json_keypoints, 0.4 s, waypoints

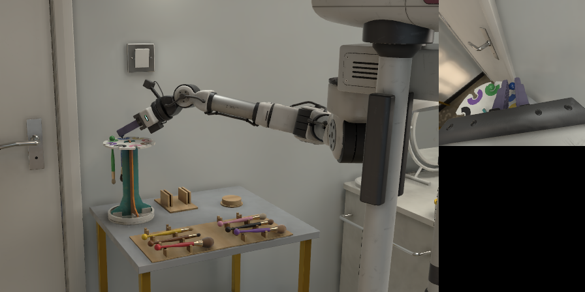R 1010 -27 1041, 75 43 -49, 50 -87 0, 13. Camera -276 965 1377, 66 -72 -23, -74 -68 1
{"arm": {"points": [919.8, -78.5, 1100.8, 1002.0, -12.1, 1041.4, 1018.6, -41.1, 1041.4]}}

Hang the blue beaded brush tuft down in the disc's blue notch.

{"arm": {"points": [906.1, -73.7, 1098.6, 991.4, -12.8, 1039.2, 1001.6, -30.5, 1039.2]}}
